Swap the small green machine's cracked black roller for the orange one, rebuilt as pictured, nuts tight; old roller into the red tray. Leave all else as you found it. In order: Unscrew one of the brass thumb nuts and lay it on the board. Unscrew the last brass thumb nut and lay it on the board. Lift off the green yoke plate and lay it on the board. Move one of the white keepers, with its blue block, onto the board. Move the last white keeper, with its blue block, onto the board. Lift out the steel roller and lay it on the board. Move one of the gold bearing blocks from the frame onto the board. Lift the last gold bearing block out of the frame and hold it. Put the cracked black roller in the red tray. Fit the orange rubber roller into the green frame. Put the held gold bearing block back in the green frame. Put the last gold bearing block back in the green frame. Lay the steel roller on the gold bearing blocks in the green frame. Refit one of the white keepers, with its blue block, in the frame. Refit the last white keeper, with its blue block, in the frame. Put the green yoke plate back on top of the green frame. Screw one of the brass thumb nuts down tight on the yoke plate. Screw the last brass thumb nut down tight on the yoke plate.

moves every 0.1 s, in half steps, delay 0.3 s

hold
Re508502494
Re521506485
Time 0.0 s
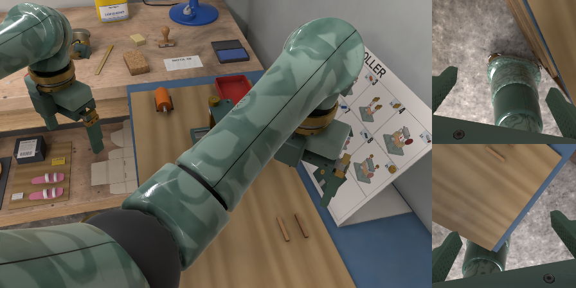C544 R531605333500600500586500449110e485566278 L437622370500600499586500449110e384574322

Re529508479
hold
R499498498 L499498498
hold
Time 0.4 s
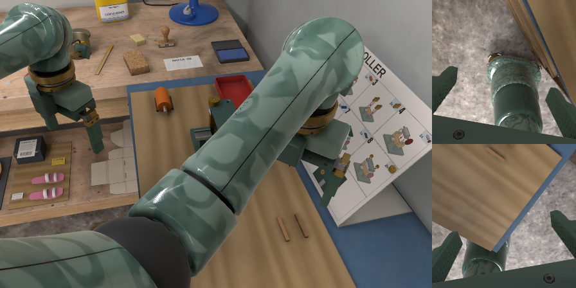C544 R531605333500600500586500449110e487566276 L437622370500600499586500449110e384574322

hold
hold
hold
B501502498
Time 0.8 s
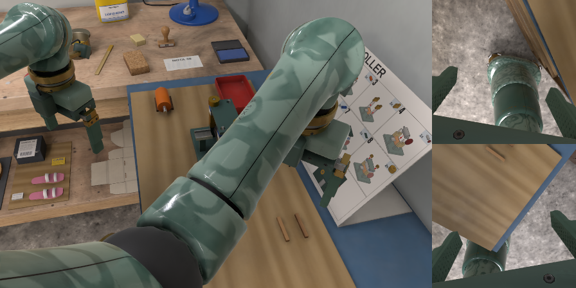C544 R531605333500600500586500449110e489567275 L437622370500600499586500449110e384574322

B503508492
B505516484
B508524476
B512531469
B515538462
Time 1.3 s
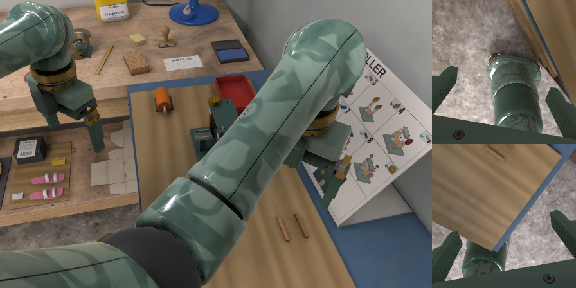C544 R531605332500600501585500448110e488567275 L438622371500600500585500448110e384574323

B517545455
B519551449
B522555444
B524560440
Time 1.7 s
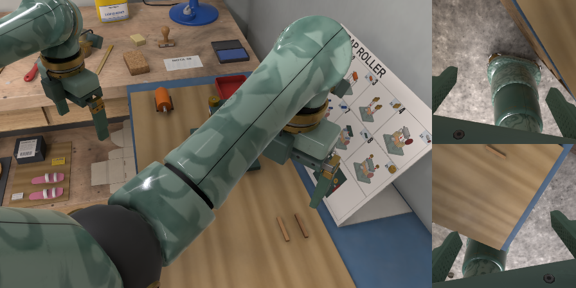C544 R528605333500600501580500440110e481567280 L439622382500600499580500440110e381574337

B525563437
B526565435
B527566433
B527566433
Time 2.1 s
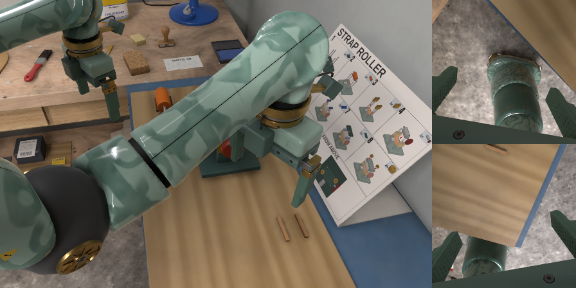C544 R523604336500600500568500427110e469567290 L443622398500600500569500427110e379574363

B526565434
B525563436
B524560440
B523557443
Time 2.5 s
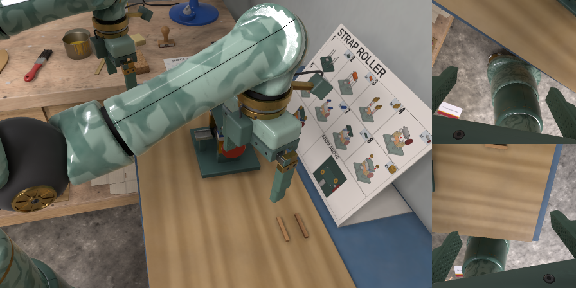C544 R518604339500600500553500415110e456567305 L453622416499600500553500415110e383574394

B520552448
B518547453
B515541459
B513534466
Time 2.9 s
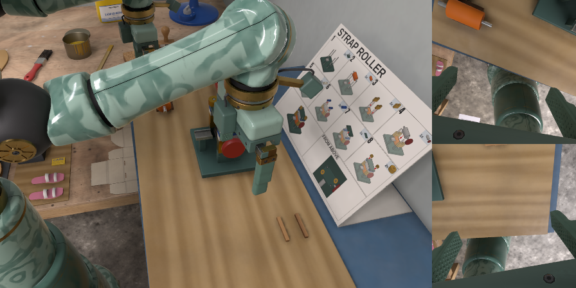C544 R515604343500600500537500407110e447567321 L464622431499600499537500407110e392574422

B510526474
B507518482
B503510490
hold
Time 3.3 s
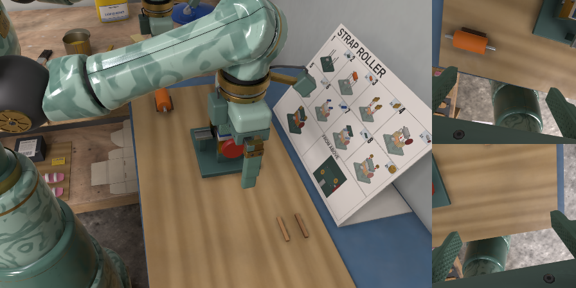C544 R513604346500600500526500403110e443567333 L472622439499600499526500403110e400574440

hold
hold
hold
hold
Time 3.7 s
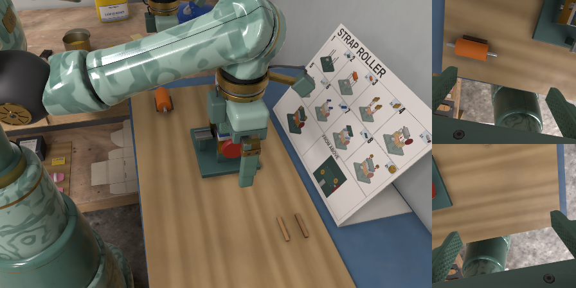C544 R512605347500600500523500403110e442567336 L474622440499600500523500403110e403574445

R497516520500500500460 L509502499500548500460
R494532536500500500460 L515502494500598500460
R494540546500500500460e490496527 L519504496500616500460
R495540548500500500463e494500509 L522504496500616500470
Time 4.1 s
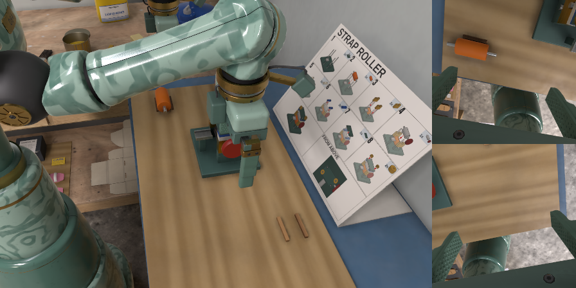C544 R513605347501600500523500403110e442567336 L475622440499600500520500402110e403574445

R494540549e499502498 L521504495500618500500
R493542547e500500503 L520504493500618500500
R493542547e502496506 L520504493500618500500
R494540549e503494510 L521502495499618498500
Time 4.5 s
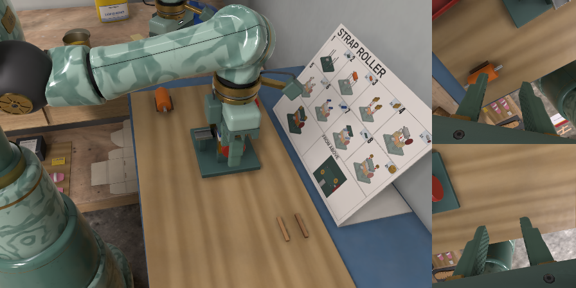C544 R511614357500600500523500403040e441566341 L479623439499600500440500420040e408570454

R495536544e504494509 L522502496497618500500
R494530536e506494505 L521504495500618500500
R497516520 L520504493500616500500
L520502493500616500500
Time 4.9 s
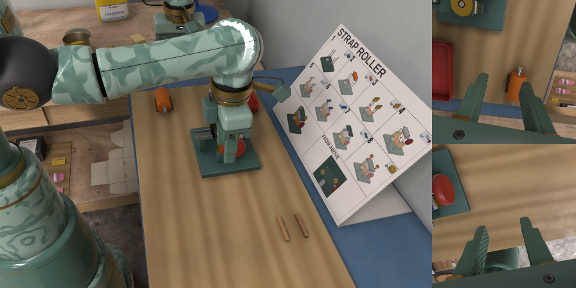C544 R510623367500600500523500403040e441566342 L484624438500600500400500496040e414565459

L520502493499618498500
L520504493499618498500
L521504495500618500500
L521502495500608500500
